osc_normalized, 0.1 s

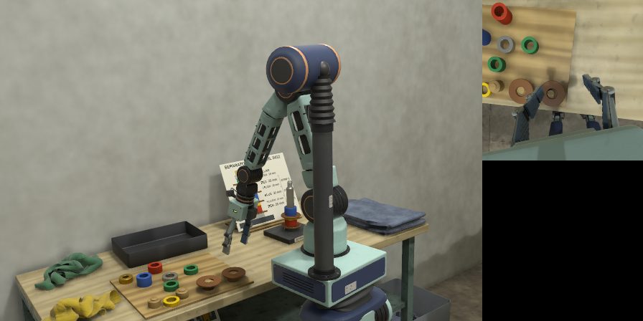R 403 47 981, 28 5 -96, 21 -98 1, 94. Base. Camera -942 1148 1674, 74 -63 -22, -66 -75 -5

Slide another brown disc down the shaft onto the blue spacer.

[-0.030, 0.141, -0.030, -0.002, 0.004, 0.058, -0.37, 0.000, 0.000, 0.000]
